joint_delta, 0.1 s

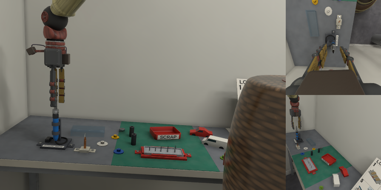R joints -1 58 17 51 0 53 141, 809 14 979, -1 0 -100, -64 76 1, 50. Torso joints 409. Camera 97 529 1197, 54 -81 -21, -82 -56 7

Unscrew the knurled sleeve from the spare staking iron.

R500515504493498485717500
